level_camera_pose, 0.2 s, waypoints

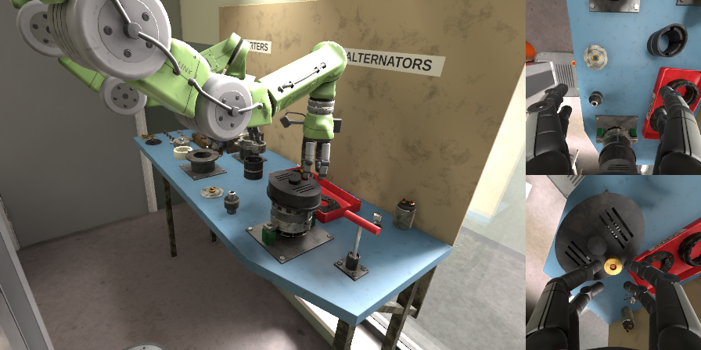R 139 312 688, 0 100 0, 4 0 100, 30, tips 19 -23 147, 18 23 146, -18 23 147, -18 -23 147. L -73 306 870, 0 100 0, 82 0 57, 126, tips 19 74 147, 18 -73 147, -18 -73 147, -18 74 147. Base. Camera 500, 2 43 90, 100 -4 0
R535578422500600500504500600030t500500500i500500500m500500500r500500500 L482576468500600500582500557126t500500500i500500500m500500500r500500500 B500500500

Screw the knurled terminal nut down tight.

R533578426500600500421500562031m500499500 L482576468500600499581500559126t500501499r500501500 B501500500
